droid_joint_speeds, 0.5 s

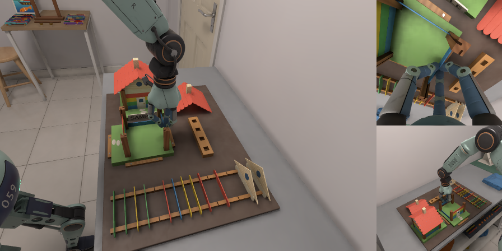R joints -12 35 99 -3 40 15, 488 107 887, -1 -1 -100, 100 -1 -1, 0, tips 0 -8 146, 5 4 146, -5 4 145. Torso joints 283. Base. Camera 409 -334 1320, 25 67 -70, 96 -27 8

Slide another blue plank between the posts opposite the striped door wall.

[0.00, 0.14, 0.00, -0.01, -0.14, 0.01, 0.80, 0.000, 0.000, 0.000, 0.000, 0.000, 0.000, 0.000, 0.000, 0.000, 0.000, 0.000, 0.000, 0.000]
